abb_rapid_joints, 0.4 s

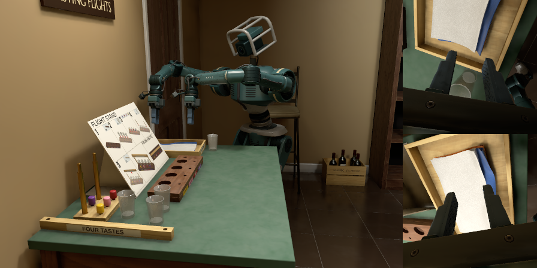R joints 111 27 -118 69 -65 63 -90, 623 -160 138, 24 18 -95, -78 -54 -30, 35. L joints 104 4 -100 78 89 -89 18, 516 -12 138, 25 17 -95, -78 -55 -30, 35. Torso joints 362. Base. Camera 1617 1198 488, -68 -70 -25, -71 70 -3
T_ROB_R: MoveAbsJ [110.7,27.0,-118.3,68.8,-65.1,62.7,-90.0], vmax, fine, tool0;
T_ROB_R: g_MoveTo 35.0;
T_ROB_L: MoveAbsJ [104.5,3.9,-100.4,77.6,89.4,-89.3,17.6], vmax, fine, tool0;
T_ROB_L: g_MoveTo 35.2;
Set_torso [361.7];
Set_base [0.0,0.0,0.0];

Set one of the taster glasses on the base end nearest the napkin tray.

T_ROB_R: MoveAbsJ [110.7,27.1,-118.3,68.9,-65.2,62.6,-90.0], vmax, fine, tool0;
T_ROB_L: MoveAbsJ [102.2,19.4,-98.0,89.9,95.7,-88.2,15.0], vmax, fine, tool0;
T_ROB_L: g_MoveTo 74.8;
Set_base [0.0,0.1,0.0];
